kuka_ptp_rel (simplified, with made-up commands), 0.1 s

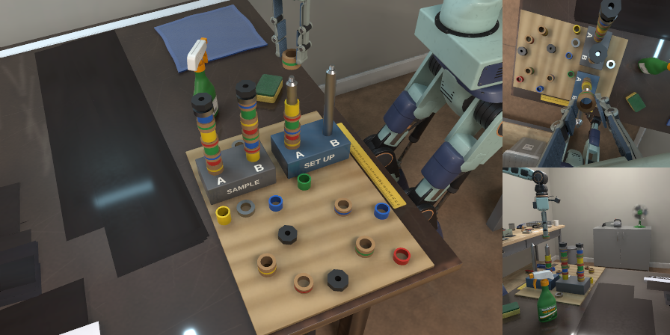R joints 3 23 21 87 -8 72 -16, 527 113 337, 0 1 -100, 58 -81 0, 38. Torso joints 381. Camera 767 851 834, -12 -67 -74, -96 26 -8

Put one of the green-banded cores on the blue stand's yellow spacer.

PTP_REL {A1 -0.14, A2 0.95, A3 -0.25, A4 1.68, A5 -0.36, A6 -2.53, A7 0.26}
GRIP(34.1)
